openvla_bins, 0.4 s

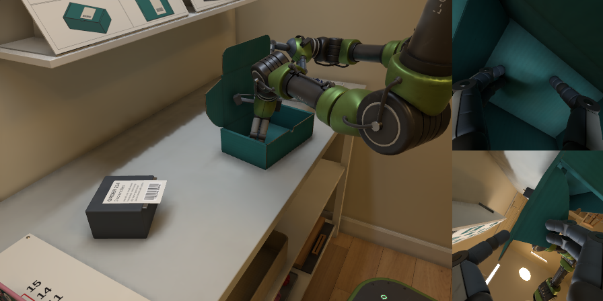R 149 -243 1041, -67 57 -47, 69 72 -10, 53, tips 0 -35 133, 12 34 134, -12 36 134. L 87 -28 996, -14 85 51, 18 -49 85, 72, tips 0 45 145, 12 -44 147, -12 -44 146. Base. Camera 1289, -4 -86 -51

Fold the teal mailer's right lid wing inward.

125 134 126 128 115 78 108 128 128 128 128 128 128 128 128 128 128 128 128 128 128 128 148 128 128 128 128 128 128 128 128 128 128 128 128
